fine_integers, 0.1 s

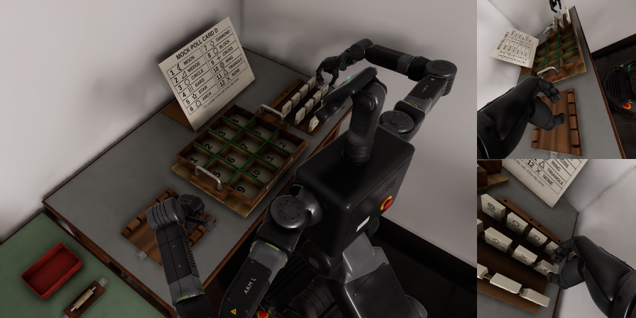R 476 -512 86, 0 0 -100, 98 20 0, 28, tips 15 25 125, 23 68 126, 7 68 126, -10 40 66, -21 39 59. L 255 346 165, 0 0 -100, -54 84 0, 30, tips 15 -25 124, 24 -70 125, 7 -69 125, -10 -41 66, -22 -39 60. Base. Camera -261 634 1150, 48 -42 -77, -66 -75 1
47638,-51188,8574,19821,24329,8,2794,1496,2508,12454,2349,6789,12560,666,6816,12584,-982,4031,6630,-2113,3950,5931,25490,34646,16536,-8853,30092,-15,2982,1475,-2463,12420,2380,-6959,12512,652,-6930,12516,-1002,-4051,6611,-2162,-3935,5956,0,0,0

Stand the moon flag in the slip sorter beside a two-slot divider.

47672,-51149,8109,19826,24326,5,2726,1503,2646,12406,2348,6692,12509,665,6719,12533,-985,4030,6562,-2176,3959,5881,25499,34658,16530,-8857,30107,-33,3021,1489,-2384,12426,2378,-6965,12511,649,-6936,12513,-1007,-4003,6540,-2137,-3937,5968,-10,-23,-2
